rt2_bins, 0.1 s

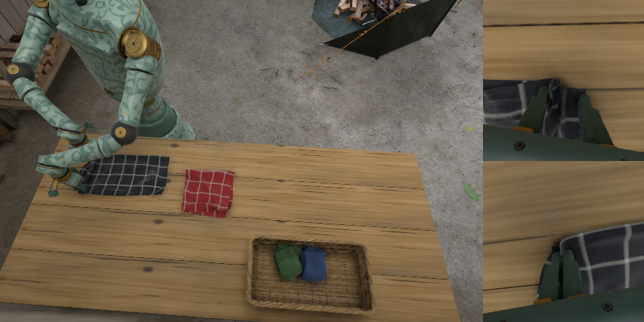R 418 97 803, 1 -1 -100, -54 84 -1, 3. L 559 147 794, 1 0 -100, 23 -97 0, 38. Base. Camera 597 979 1900, -41 -24 -88, -52 85 1

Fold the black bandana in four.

0 128 128 128 128 128 128 252 127 129 128 127 128 128 177 128 128 128
